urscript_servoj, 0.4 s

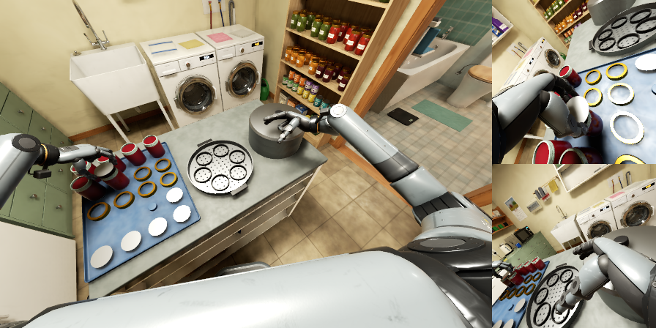R joints 17 57 -16 99 114 -47 15, 586 -189 205, -16 89 -42, 98 18 0, 96, tips 17 -13 122, 29 106 123, 6 107 125, -13 40 67. L joints 6 66 0 94 86 -65 -34, 545 464 141, 0 0 -100, -81 59 0, 60, tips 18 -9 123, 27 -85 125, 6 -86 125, -13 -41 67. Torso joints 738. Camera 123 -11 643, 58 -9 -81, -15 -99 0
servoj([0.2968, 0.9965, -0.2804, 1.7272, 1.9976, -0.8143, 0.2648]) # right
rq_move(0) # right
set_thumb([0.017, -0.013, 0.122]) # right
set_index([0.029, 0.106, 0.123]) # right
set_middle([0.006, 0.107, 0.125]) # right
set_ring([-0.013, 0.040, 0.067]) # right
servoj([0.0983, 1.1572, -0.0068, 1.6425, 1.5059, -1.1298, -0.5893]) # left
rq_move(96) # left
set_thumb([0.018, -0.009, 0.123]) # left
set_index([0.027, -0.085, 0.125]) # left
set_middle([0.006, -0.086, 0.125]) # left
set_ring([-0.013, -0.041, 0.067]) # left
set_torso([0.738])

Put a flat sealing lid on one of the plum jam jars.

servoj([0.2970, 0.9959, -0.2801, 1.7261, 1.9985, -0.8158, 0.2638]) # right
set_index([0.029, 0.106, 0.124]) # right
set_ring([-0.013, 0.040, 0.066]) # right
servoj([0.1769, 1.1469, -0.0358, 1.5442, 1.5221, -1.1622, -0.6484]) # left
rq_move(135) # left
set_thumb([0.019, -0.013, 0.123]) # left
set_index([0.027, -0.083, 0.125]) # left
set_middle([0.006, -0.083, 0.125]) # left
